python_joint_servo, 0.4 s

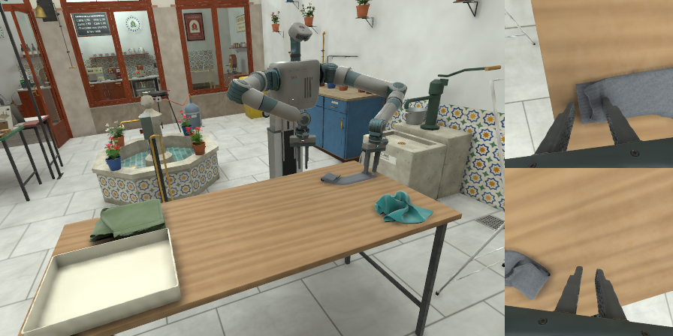R joints 94 42 -120 116 -100 64 -75, 518 -222 118, 0 1 -100, -49 -87 -1, 24. L joints 74 36 -103 97 75 -66 65, 582 173 27, 0 -8 -100, 0 -100 8, 50. Torso joints 788. Base. Camera 1775 -960 728, -87 31 -39, 37 93 -7
right.servo_j([1.641, 0.738, -2.096, 2.029, -1.747, 1.113, -1.307])
right.gripper.move(0.024)
left.servo_j([1.285, 0.626, -1.794, 1.687, 1.311, -1.147, 1.127])
left.gripper.move(0.050)
torso.move(0.788)
base.move(0.000, 0.000, 0.000)

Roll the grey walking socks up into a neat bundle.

left.servo_j([1.262, 0.618, -1.797, 1.665, 1.293, -1.129, 1.122])
